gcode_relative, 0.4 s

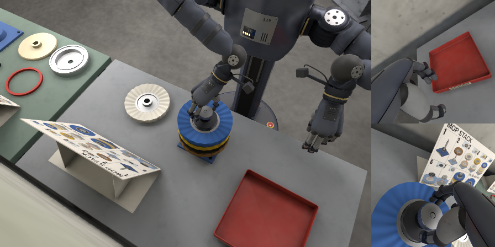R 478 -30 211, 1 0 -100, 87 -50 0, 59, tips 15 10 125, 24 84 126, 7 84 126, -10 40 66, -22 39 59. L 448 300 270, 0 0 -100, -98 -19 0, 50, tips 15 -15 124, 24 -79 125, 7 -80 125, -10 -40 66, -21 -39 59. Base. Camera 948 176 994, -44 -27 -86, -48 88 -3

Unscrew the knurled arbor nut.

T1 G91 G1 X0.0 Y0.7 Z0.6 A0.6 B0.0 C-47.5 S51.8
T1 M100 (thumb) 0.0 4.7 0.0
T1 M100 (index) 0.1 -4.8 0.0
T1 M100 (middle) 0.0 -5.9 0.0
T2 G91 G1 X0.0 Y0.0 Z0.0 A0.0 B0.0 C0.0 S49.8
